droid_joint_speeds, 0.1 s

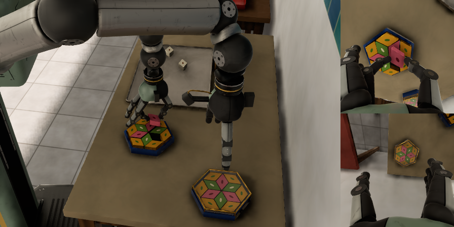R joints 128 29 -141 72 -72 40 35, 630 -342 1091, 0 0 -100, 0 100 0, 126, tips 0 -75 145, 23 74 147, 0 74 147, -23 74 147. L joints 96 8 -109 97 -71 4 11, 465 -13 877, -1 0 -100, 98 21 -1, 28, tips 0 24 145, 23 -84 142, 0 -21 146, -23 -88 140. Torso joints 741. Base. Camera 489 -1002 1741, 2 76 -65, 100 -3 0

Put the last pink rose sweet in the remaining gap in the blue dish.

[0.02, -0.01, 0.00, 0.00, -0.02, 0.01, -0.01, 0.00, 0.000, 0.000, 0.000, 0.000, 0.000, 0.000, 0.000, 0.000, 0.000, 0.000, 0.000, 0.000, 0.19, -0.44, -0.25, -0.36, 0.25, 0.32, 0.40, 0.90, 0.000, 0.000, 0.000, 0.000, 0.000, 0.000, 0.000, 0.000, 0.000, 0.000, 0.000, 0.000, -0.010, 0.000, 0.000, 0.00]
